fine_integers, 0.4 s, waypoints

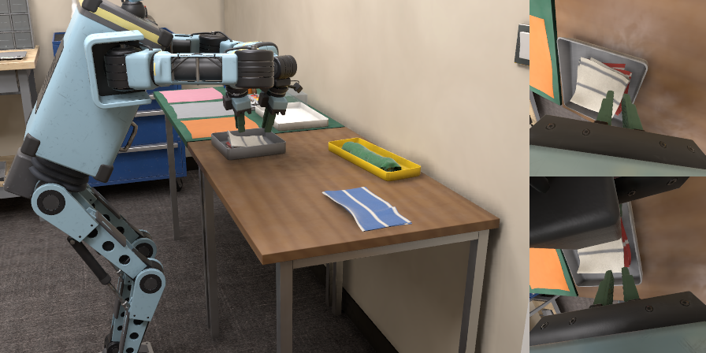R 418 -47 881, 12 30 -95, 5 -95 -30, 16. L 508 -41 871, -15 29 -95, 4 -95 -30, 16. Base. Camera -60 -1853 1381, 28 90 -34, 95 -30 -1
41848,-4654,88142,-28314,-430,-1785,1565,50807,-4134,87106,-28342,-908,2003,1589,0,0,0

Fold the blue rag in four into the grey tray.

41765,-3580,90142,-30031,-644,-1985,1566,50725,-3060,89506,-30146,-885,2137,1589,9,27,0
